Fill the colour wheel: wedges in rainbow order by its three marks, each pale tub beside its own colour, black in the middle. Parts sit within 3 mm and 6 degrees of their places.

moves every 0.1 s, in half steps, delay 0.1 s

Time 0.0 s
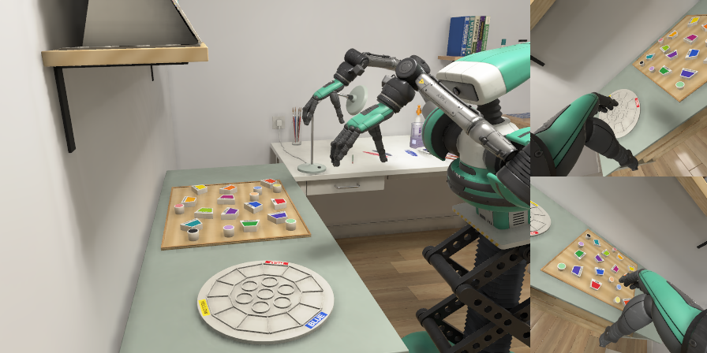C519 R546568599500600501400500494096t515488623i521606624m504606625r487607622l472604602e636533655 L553570493500600500600500507096t515512623i521394624m504394625r487393622l472396602e618561430

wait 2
Ri501500500r500489501l500498501
Ri502500500m501500500r500458494l502476507
Rm502500500r502437467l506446496
Rm502500500r503451448l507440467
Ri501500500l505464455
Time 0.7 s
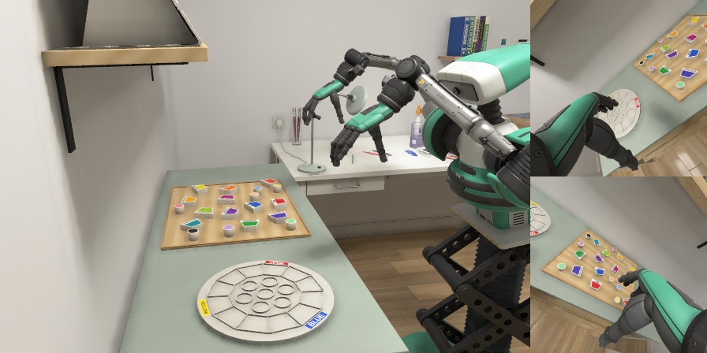C519 R546568599500600501400500494096t515488623i523605624m505606625r489548601l476560605e636533655 L553570493500600500600500507096t515512623i521394624m504394625r487393622l472396602e618561430

Rl501491466
Rl500501485
Ri500498501r500501495
R502508506500498500500t500506501i500491501m500494500 L508500492500498500500
R504520514500496500500t500511501i500486501m500488500 L516502480
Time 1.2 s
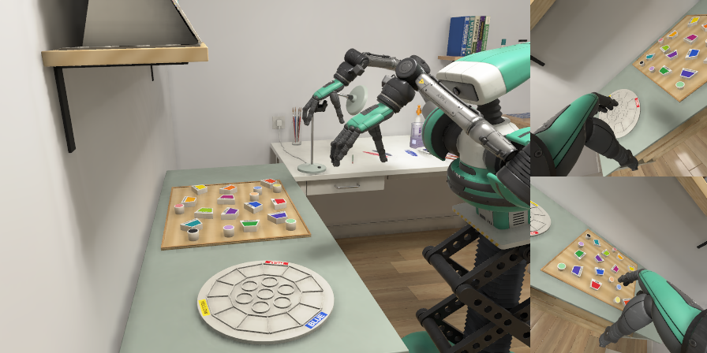C519 R546568599500600501400500494096t515488623i524604625m506606625r490540568l479539560e636533655 L553570493500600500600500507096t515512623i521394624m504394625r487393622l472396602e618561430

R505538528500492500500t500512501i500488500m500488500 L530506463500494500500
R507554541500488500500t500512500i500490500m500488500 L543508449500492500500
R510576554498482501500t500512500i500491500m500488500 L560512431500488500500
R513594566498478501500t500506500i500496500m500494500 L574514414500486500500
R514606574500476500500t500505500i500497500m500495500 L582516402499482498500
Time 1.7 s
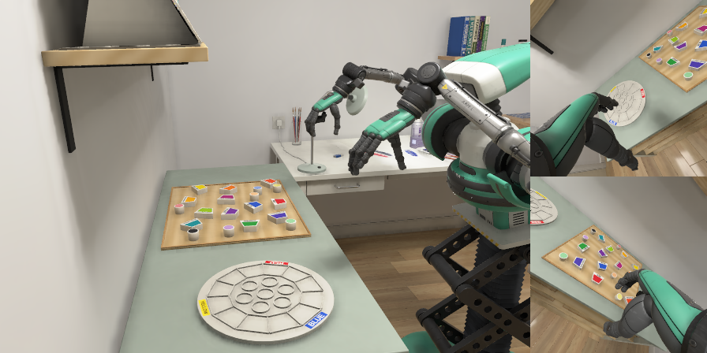C519 R548581609500600500401500483063t515507624i524584626m506586625r490540566l479539560e638545663 L563572480499600500599501514096t515512623i521394624m504394625r487393622l472396602e628564423

R513608577500476500500t500504500m500498500l500501499 L585516398499482498500
R514610574500476500500t500513499i500494499m500494499r500501498l501501498e512708517 L583516399499482498500
R514612572502476499500t500501500i500499500m500499500r500501500l501500500e516700491 L583516399499484498500
R515604570502480499500t500498500r500500501e525652476 L576516409499486498500
R513590560502482499500m500501500l500500501 L566514420499486498500
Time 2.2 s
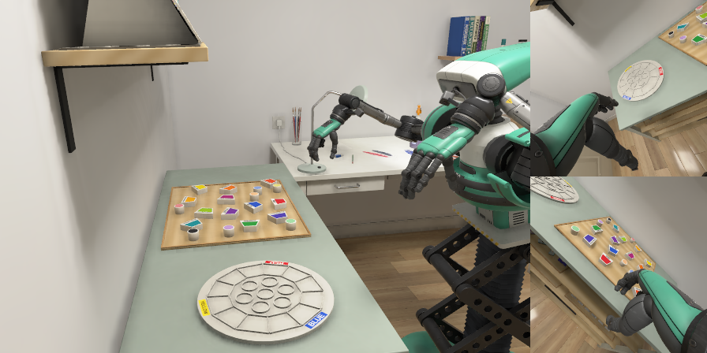C519 R552611628500600499408499461054t515513624i524582626m506582625r490541566l479539560e644598669 L586577453500600500596500530096t515512623i521394624m504394625r487393622l472396602e666575416

R508574549502486499500 L548508440500490500500
R504560535502490499500 L534506457500492500500e548520510
R503542523502494499500 L519504474e522516506
R502520510 L508502488e507510501
R501504502
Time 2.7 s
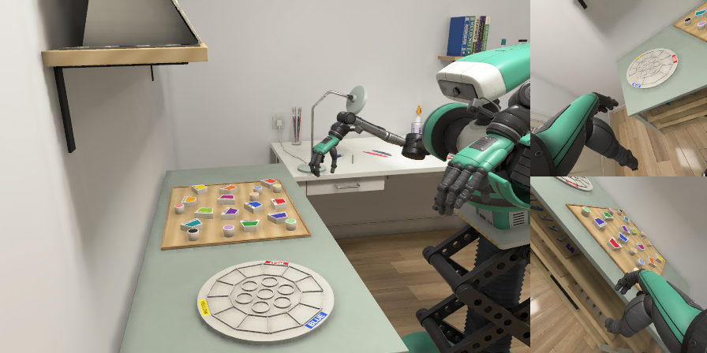C519 R553624636500600500411500454055t515512624i524582626m506582625r490540566l479539560e649609666 L594578443500600500594500535096t515512623i521394624m504394625r487393622l472396602e677580418

L500500500
hold
hold
B504502501
B509505502
B516508503
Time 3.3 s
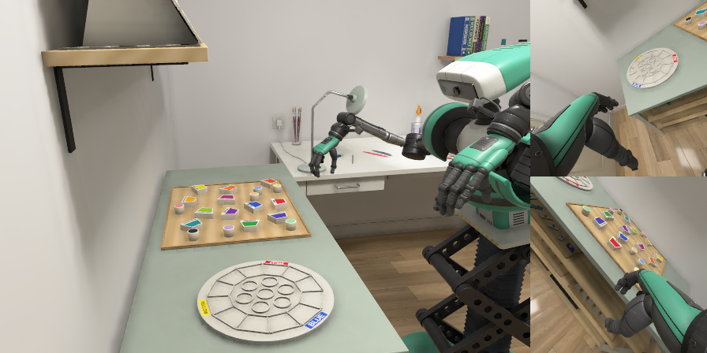C519 R552624636500600500411499453055t515512624i524582626m506582625r490540566l479539560e647609665 L594578442499600500594500535096t515512623i521394624m504394625r487393622l472396602e676580417

B523511504
B529515505
B534518506
B537520506
B541521507
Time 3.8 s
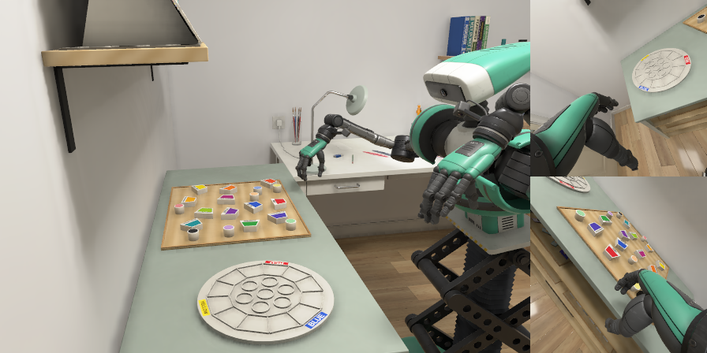C519 R536624625500600500412500452055t515512624i524582626m506582625r490540566l479539560e631609656 L581578432500600500593500537096t515512623i521394624m504394625r487393622l472396602e664580408

B544522508
B546523509
B547524508
B546524508
B545523508
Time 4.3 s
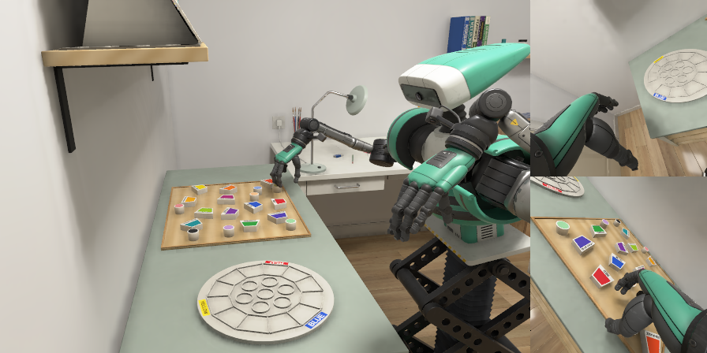C519 R511624607500600500414500450055t515512624i524582626m506582625r490540566l479539560e605609641 L562579416500600500592500540096t515512623i521394624m504394625r487393622l472396602e646580395

B543522508
B540521507
B536519506
B531516506
B526513505
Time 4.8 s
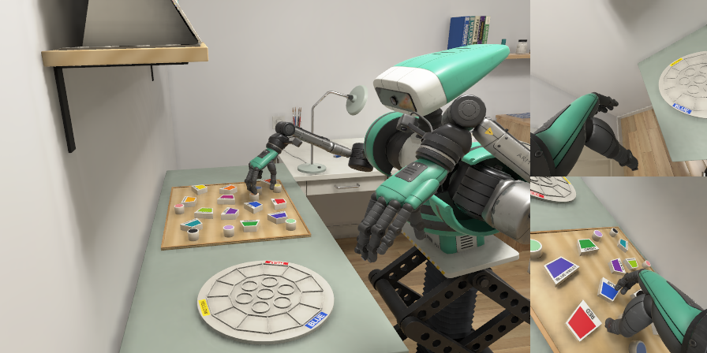C519 R491624592500600500415500447055t515512624i524582626m506582625r490540566l479539560e584608628 L546579402500600500591500542096t515512623i521394624m504394625r487393622l472396602e631580383

B520510504
B514507502
hold
hold
hold
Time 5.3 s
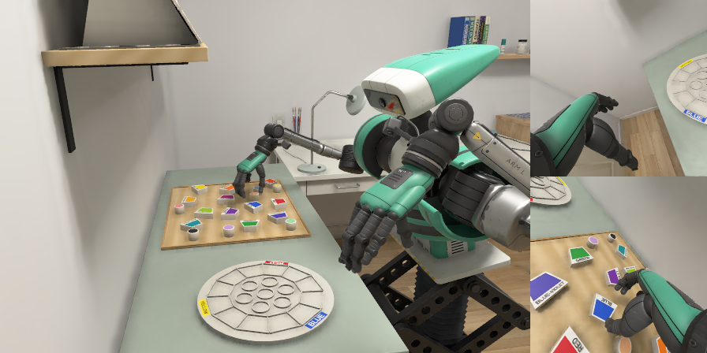C519 R484624587500600500415500447055t515512624i524582626m506582625r490540566l479539560e578608624 L541579398500600500590500543096t515512623i521394624m504394625r487393622l472396602e626580379

hold
hold
hold
hold
hold
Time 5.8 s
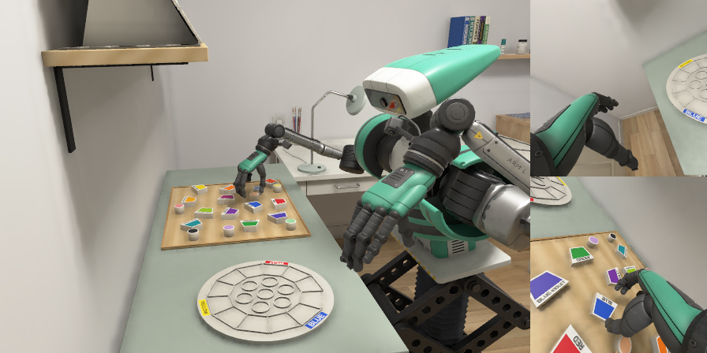C519 R485624587500600500415500447055t515512624i524582626m506582625r490540566l479539560e578609624 L541579398500600500590500543096t515512623i521394624m504394625r487393622l472396602e626580379

R503508501500496500500
R503518501500494500500
R503528501
R501534502
R500536500
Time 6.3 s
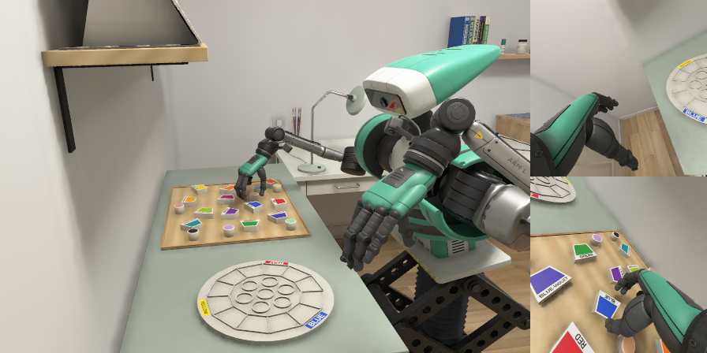C519 R485628588500600500417500444055t515512624i524582626m506582625r490540566l479539560e579610624 L542579398500600500590500543096t515512623i521394624m504394625r487393622l472396602e626580379

R500534500
R500528500
R500522500
R500512500
hold
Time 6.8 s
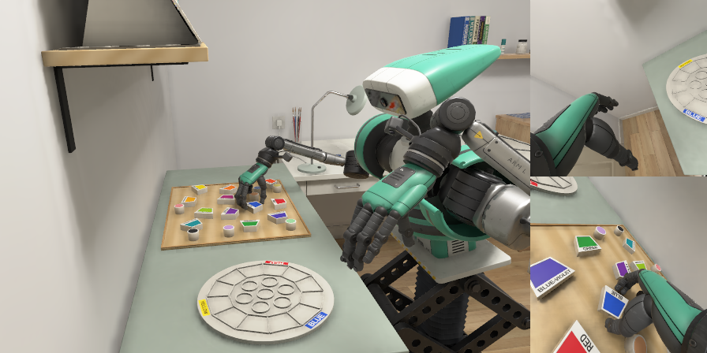C519 R485636588500600500417500445055t515512624i524582626m506582625r490540566l479539560e581613622 L542578398500600500590500543096t515512623i521394624m504394625r487393622l472396602e626580379

hold
Rt500503500i500497499m500498500
Rt500506500i500495499m500495500
Ri500495500
Rt500504500i500496500m500495500
Rt500504500i500496500m500496500
Rt500499500i500496500m500496500
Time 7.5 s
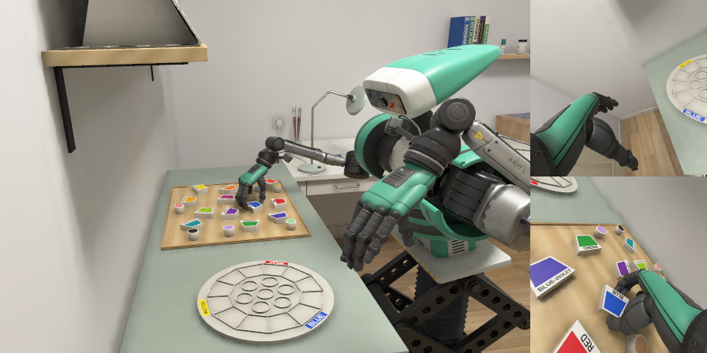C519 R485636588500600500417500445045t515517624i524576625m506577625r490540566l479539560e581613622 L542578398500600500590500543096t515512623i521394624m504394625r487393622l472396602e626580379

Rt500505500i500498500m500498500r500500499
Rt501517497i499494499m500494498r500500497l500500498
Rt502528493i499490498m500490497l500500497
Rt502528492i499487497m500488496r500500497
R500496500t502529492i499485497m500485496r500500497l501500497
R500482500i499484497r500500497
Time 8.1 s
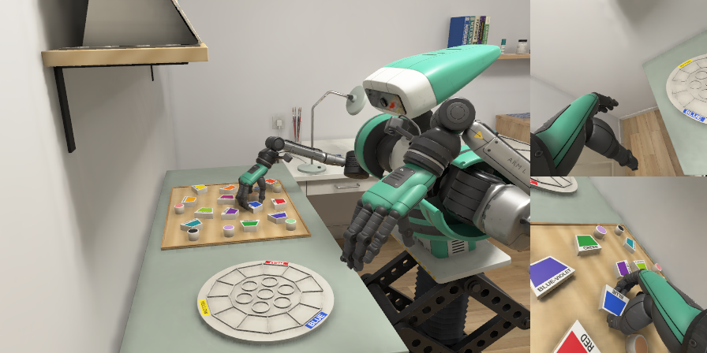C519 R485636588500600500417500445040t515520624i524575625m506575625r490540563l479539557e581613622 L542578398500600500590500543096t515512623i521394624m504394625r487393622l472396602e626580379

R501466497500498500500r500500497l501501498
R504456485500494500500i498485497r500500497l500500498
R507452466500488500500
R511452445500480500500t503529492r500501497l500500498
R513456425500474500500
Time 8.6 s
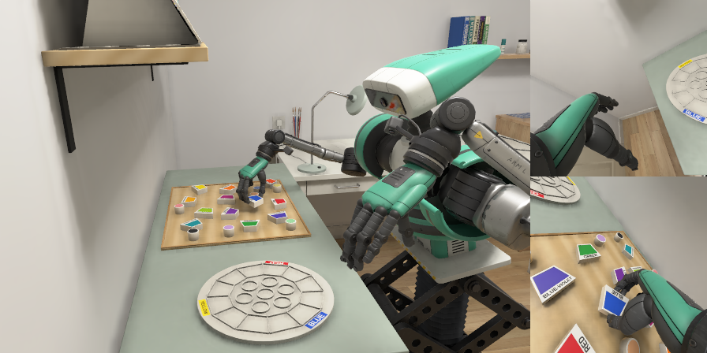C519 R486627583500600500420500440040t515519624i524574625m507575625r491540559l479539554e577609624 L542578398500600500590500543096t515512623i521394624m504394625r487393622l472396602e626580379

R518470401500466500500
R523486381500458500500r499501499l500501499
R524496379498456501500
R525500385498460501500e443488488
R524500383497460499500r500502499l500501499e427538462
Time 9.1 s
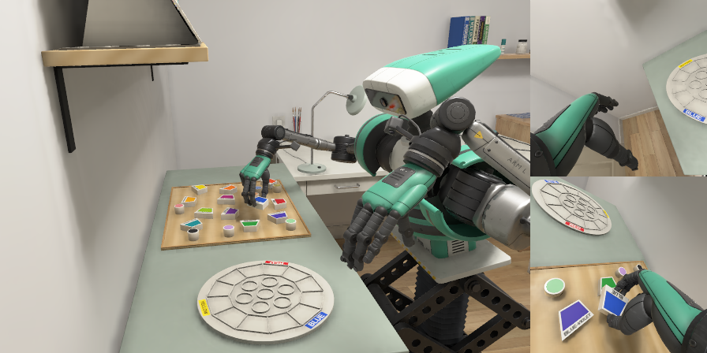C519 R491622557500600501443501418040t515519624i524574625m507575625r490542557l478541552e566598625 L542578398500600500590500543096t515512623i521394624m504394625r487393622l472396602e626580379

R525500374497456499500e412566437
R525498370498454501500
R527498369498454501500
R526498372498454501500
R526498373498454501500
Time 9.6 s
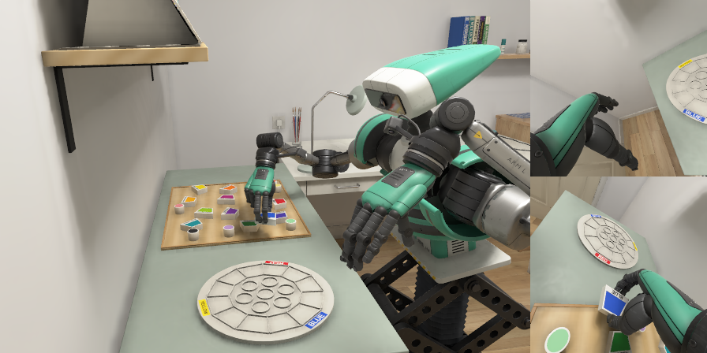C519 R498622526500600500478500402040t515519624i524574625m507575625r490543556l478542551e543612606 L542578398500600500590500543096t515512623i521394624m504394625r487393622l472396602e626580379

R526498373498456501500
R528498373500456500500
R527498371500456500500
R527498371498454501500
R526498373498454501500
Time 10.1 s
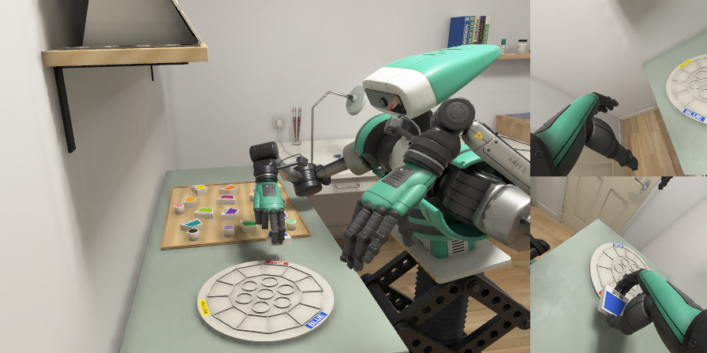C519 R504622497500600501514501401040t515519624i524574625m507575625r490543556l478542551e529615584 L542578398500600500590500543096t515512623i521394624m504394625r487393622l472396602e626580379

R527500375498456501500
R526498373498456501500e473472381
R526498373497456499500e479462380
R526504378497456499500e492460379
R525514385497460499500e499452390
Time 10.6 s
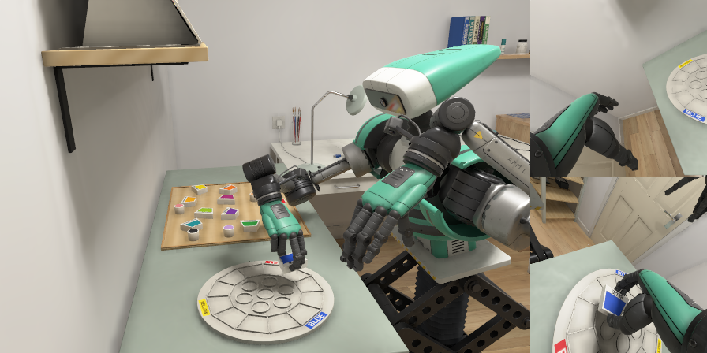C519 R511622462500600501555501416040t515519624i524574625m507575625r490543556l478542551e520607547 L542579398500600500590500543096t515512623i521394624m504394625r487393622l472396602e626580379

R521516402498466501500e501444410
R515516422498474501500e503442431
R510516446496482502500e506458452
R505518465496488500500e505476472
R502514484t504529492m499485495
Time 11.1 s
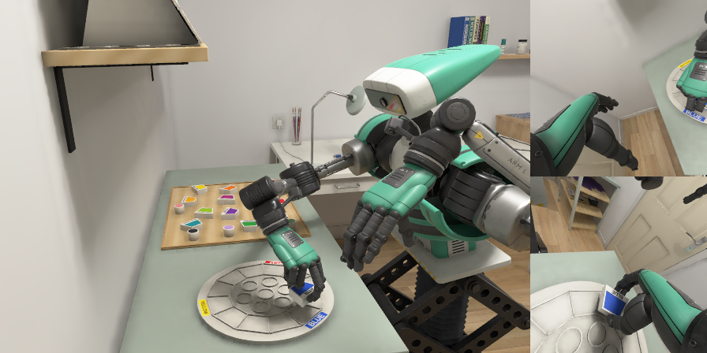C519 R515627441500600501574501433040t515519624i524574625m507575625r490543556l478542551e521595530 L542578398500600500590500543096t515512623i521394624m504394625r487393622l472396602e626580379

hold
hold
hold
hold
R497504503
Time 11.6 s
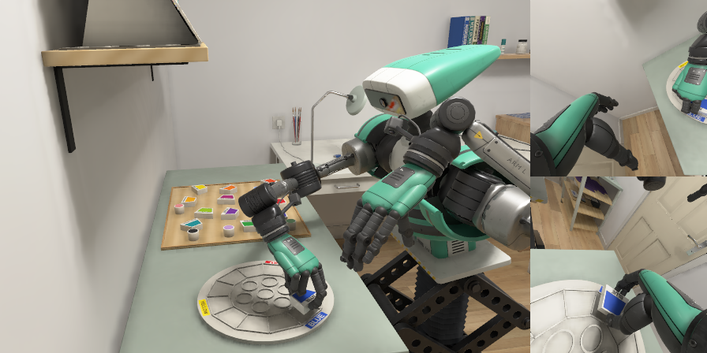C519 R515628439500600500575500434040t516519624i523574625m506574625r490543556l478542551e521595530 L542578398500600500590500543096t515512623i521394624m504394625r487393622l472396602e626580379

R491510504e497494503
R493520503e496490506
R496526502e494488507
R501528502e494494507
R501522502e495498504
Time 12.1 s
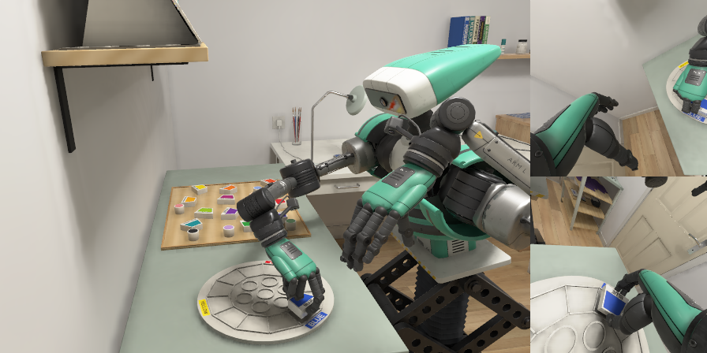C519 R514632440500600500575500434040t516519624i523574625m506574625r490543556l478542551e521594531 L542578398500600500590500543096t515512623i521394624m504394625r487393622l472396602e626580379

R500512500t501529492m499486496
hold
hold
hold
hold
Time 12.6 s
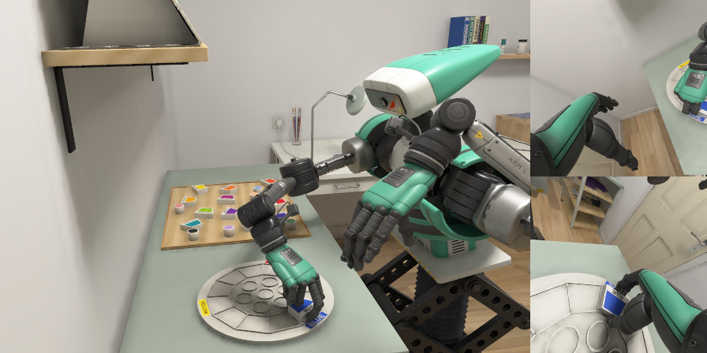C519 R514635440500600500575499434040t516519624i523574625m505574625r490543556l478542551e520593531 L542578398500600500590500543096t515512623i521394624m504394625r487393622l472396602e626580379

R500504500501498502500t500515497i500493499m500493498
Rt499500500i500499500m500499500e498492501
Rt500499500i500501500m500501500
Rt500499500i500502500m500502500e497488503
R498496501t500499500i500502500m500502500
R500484500t500498500i500503500m500503500e494478502
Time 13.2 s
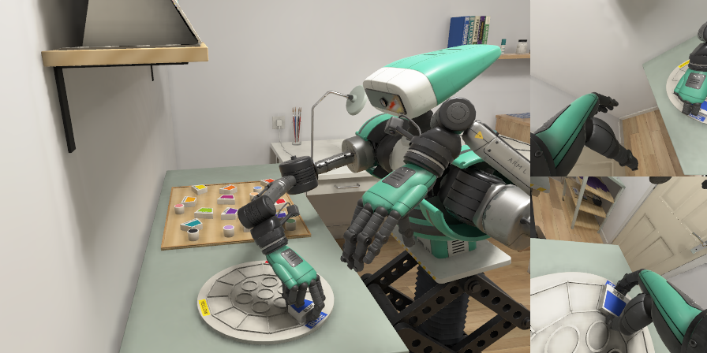C519 R514635440500600500576500435045t516516624i523576625m505576625r490543556l478542551e520592532 L542578398500600500590500543096t515512623i521394624m504394625r487393622l472396602e626580379

R500468500t500494500i500506500m500506500r500498504l500499503e494468501
R502456504t499495500i500505500r500499503e492458506
R496450515m501503500r500498507l501498506e489454515
R488454533500498500500r500500504e487458530
R479460557500494500500r500500504l500500503e484470548
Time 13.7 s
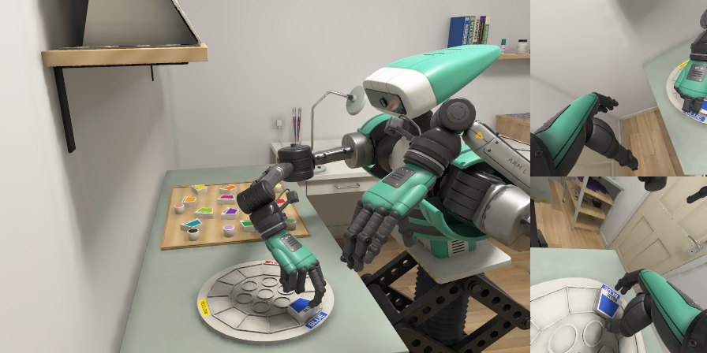C519 R513625443499600500576501435056t515511625i523582625m506582625r490541562l479539557e517581535 L542579398500600500590500543096t515512623i521394624m504394625r487393622l472396602e626580379

R472470577499492498500r500500502l500500502e482486564
R463484603499490498500t500501500r500500502e482500584
R454494622502488499500e485504593
R452500632502486499500r500499501l501500501e493506595
R452500632502486499500r500499501e498506592
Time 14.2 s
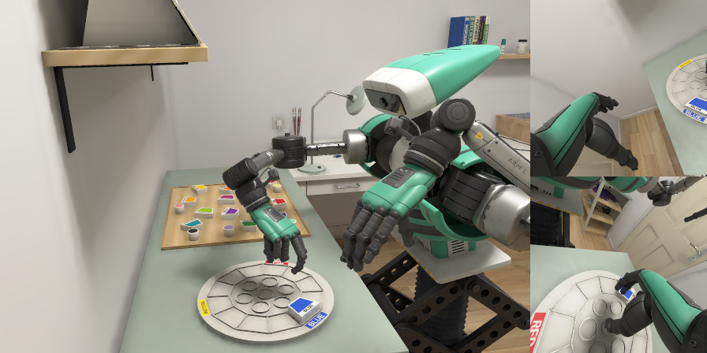C519 R504621469500600500581500442056t515511625i523582625m506582625r490541565l479539559e513580556 L541579398500600500590500543096t515512623i521394624m504394625r487393622l472396602e626580379

R452500632500486500500e503504588
R452502632502486499500e509496583
R452500632502486499500e513490577
R453500633502484499500e516492569
R453500633502484499500e516498563
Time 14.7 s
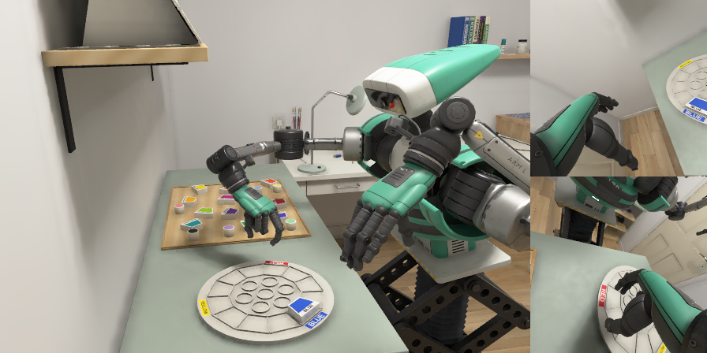C519 R492621502500600499588500452056t515512625i523582625m506582625r490540566l479539559e516580577 L542579398500600500590500543096t515512623i521394624m504394625r487393622l472396602e626580379

R450500632502486499500e517498556
R450502632502486499500e519498550
R450500632502486499500e517496540
R453500633503486501500e515494535
R453502633503486501500e512482528
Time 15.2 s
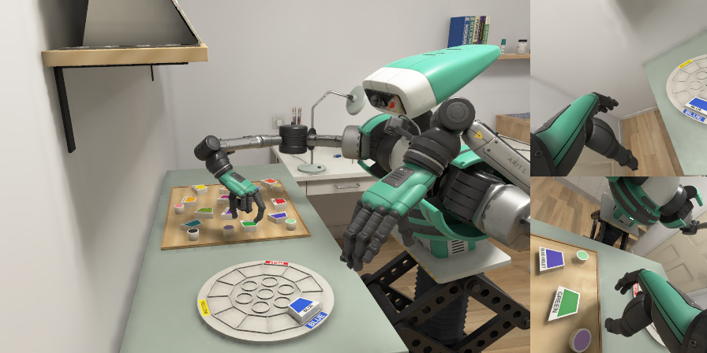C519 R481621532500600499593499462056t515512625i523582625m506582625r490540566l479539559e520579588 L541578398500600500590500543096t515512623i521394624m504394625r487393622l472396602e626580379

R451504634503486501500e510470519
R451508630502486499500e504458505
R457514614502488499500e502460495
R465520596503490501500e497470488
R473522570503492501500e496486486
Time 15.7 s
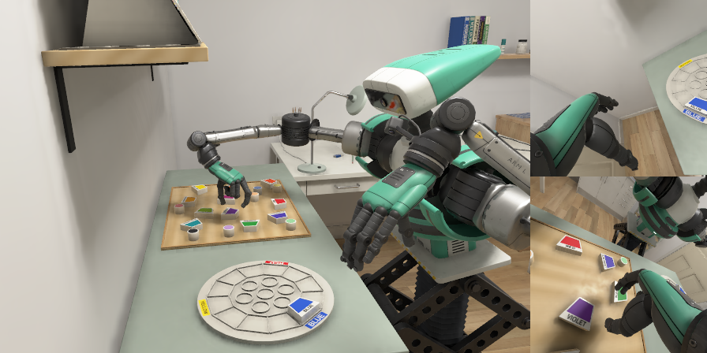C519 R469624565501600499596499473056t515512625i523582625m506582625r490540566l479539559e522571591 L542579398500600500590500543096t515512623i521394624m504394625r487393622l472396602e626580379

R482522549503494501500e495496487
R489514524
R495504509501498502500
hold
hold
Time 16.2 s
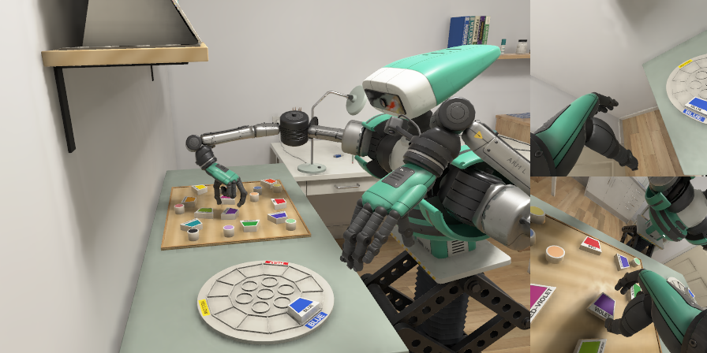C519 R467627571500600500597500476056t515512625i523582625m506582625r490540566l479539559e521571589 L542578398500600500590500543096t515512623i521394624m504394625r487393622l472396602e626580379

hold
R501512502
R501526502
R503536501
R503536501
R501530502
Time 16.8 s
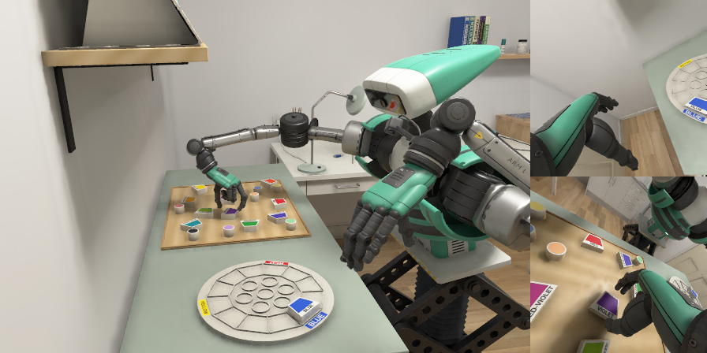C519 R467631571500600500597500476056t515512625i523582625m506582625r490540566l479539559e521572590 L542579398500600500590500543096t515512623i521394624m504394625r487393622l472396602e626580379

R500522500
hold
R500504500
hold
hold
hold
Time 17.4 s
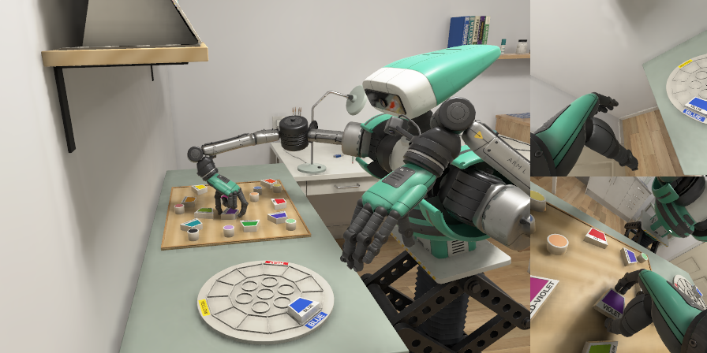C519 R467636572500600500597500476056t515512625i523582625m506582625r490540566l479539559e521575590 L542578398500600500590500543096t515512623i521394624m504394625r487393622l472396602e626580379

Rt500505500i500495500m500495500
hold
Rt500505500i500495500m500495500
Rt500504500i500495500m500495500
Rt500504500i500495500m500495500
Rt500499500i500498500m499500500
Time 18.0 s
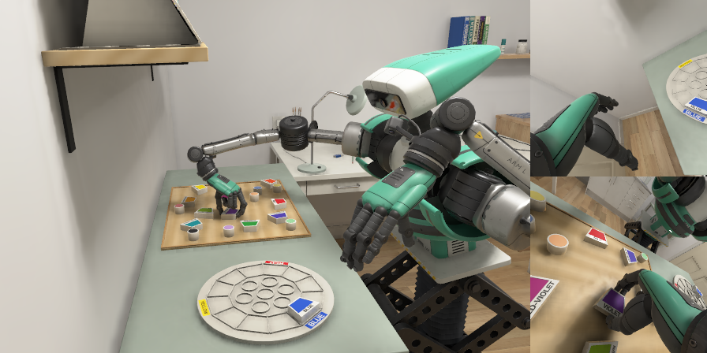C519 R467636572500600500597500476044t515517625i524576625m506575625r490540566l479539559e521575590 L542578398500600500590500543096t515512623i521394624m504394625r487393622l472396602e626580379

Rt500510498i500496499m500496499r500500499l500500499
Rt501522495i499491498m500491497r500500497l500500497
Rt502530492i499487497m500487496
Rt502528493r500500497l501500497
R502488499t503528493i499485497m499485496r500500497
R500472500l501501498
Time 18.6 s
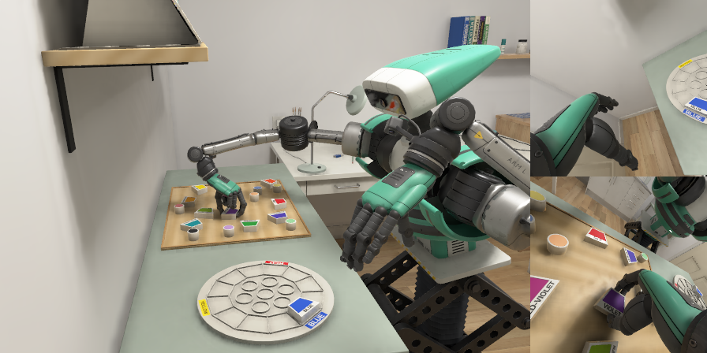C519 R467636572500600500597500476040t515519624i524574625m507575625r490540562l479539556e521575590 L542578398500600500590500543096t515512623i521394624m504394625r487393622l472396602e626580379

R504458494500506500500r500500497l500500498
R510454483500514500500
R518454466500524500500t502529492r500501497l500500498e514474522
R524454450500534500500e519472529
R534462433500548500500e526480541
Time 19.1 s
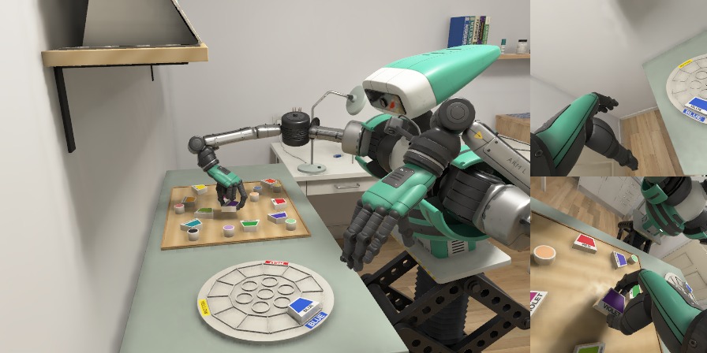C519 R469626567500600500594500465040t515519624i524574625m506574625r491541558l479540553e523569594 L541578398500600500590500543096t515512623i521394624m504394625r487393622l472396602e626580379

R543478418500560500500r499501499l500501499e535492552
R549490407497568499500e538492553
R552496402497570499500e538494549
R551498400497572499500r500501499l500501499e536496543
R551498400497572499500e536492539
